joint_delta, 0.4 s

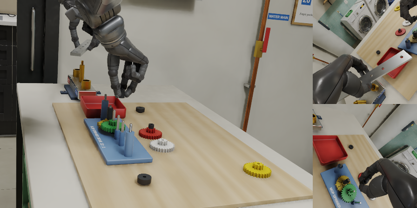R joints 110 22 -110 110 65 -54 71, 457 22 123, 0 0 -100, 87 49 0, 5, tips 15 35 124, 24 54 126, 6 56 125, -10 40 58, -21 40 53. L joints 129 81 -118 121 86 -59 21, 423 321 183, 0 0 -100, -94 35 0, 23, tips 15 -28 124, 24 -65 126, 6 -66 125, -10 -43 56, -22 -42 51. Torso joints 299. Base. Camera 194 -827 355, 37 89 -28, 93 -36 10

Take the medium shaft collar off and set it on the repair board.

R441403500307535546410495t501510497i499493497m500497499r499501499l500501499 L498499498501498502502485t503479493i498512496m500509497r500500500l500500500 T502 B500500500
